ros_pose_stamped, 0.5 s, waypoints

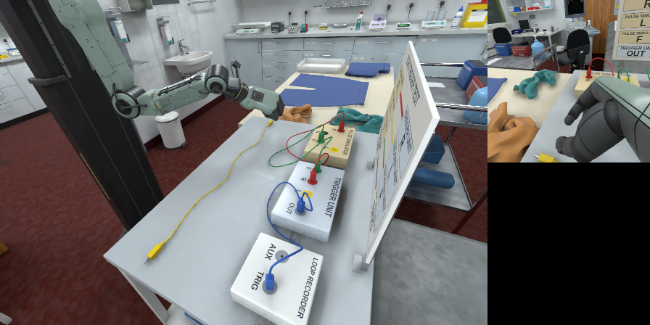R 579 289 79, 0 64 -77, 100 2 2, 12, tips 20 35 149, 21 78 150, 8 53 89, -14 49 80. Base. Camera 883 -455 433, -42 69 -59, 88 47 -8
pose: {position: {x: 0.5790, y: 0.2891, z: 0.0787}, orientation: {x: -0.654, y: -0.675, z: -0.244, w: 0.238}}
gripper: {position: 0.0115}
thumb: {thumb_x: 0.0196, thumb_y: 0.0347, thumb_z: 0.1485}
index: {index_x: 0.0206, index_y: 0.0782, index_z: 0.1501}
middle: {middle_x: 0.0078, middle_y: 0.0525, middle_z: 0.0893}
ring: {ring_x: -0.0137, ring_y: 0.0488, ring_z: 0.0797}
base: {forward: 0.0000, left: 0.0000, turn_left: 0.000}

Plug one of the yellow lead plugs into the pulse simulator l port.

pose: {position: {x: 0.5515, y: 0.2857, z: 0.0550}, orientation: {x: -0.659, y: -0.662, z: -0.253, w: 0.253}}
gripper: {position: 0.0117}
thumb: {thumb_x: 0.0195, thumb_y: 0.0349, thumb_z: 0.1485}
index: {index_x: 0.0206, index_y: 0.0780, index_z: 0.1497}
middle: {middle_x: 0.0074, middle_y: 0.0528, middle_z: 0.0892}
ring: {ring_x: -0.0137, ring_y: 0.0488, ring_z: 0.0798}
